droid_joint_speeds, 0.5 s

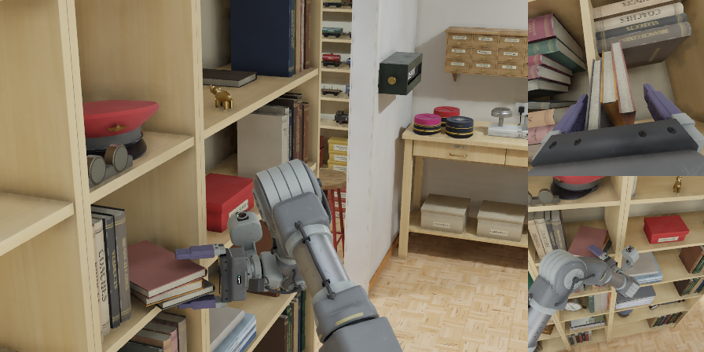R joints -3 51 -22 96 101 103 -53, 590 107 30, 22 98 0, 0 0 100, 94. Torso joints 514. Camera -710 494 686, 87 -38 -31, -40 -92 0

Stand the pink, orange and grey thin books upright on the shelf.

[0.03, -0.01, 0.06, 0.01, -0.03, -0.04, -0.02, 0.81, 0.000]
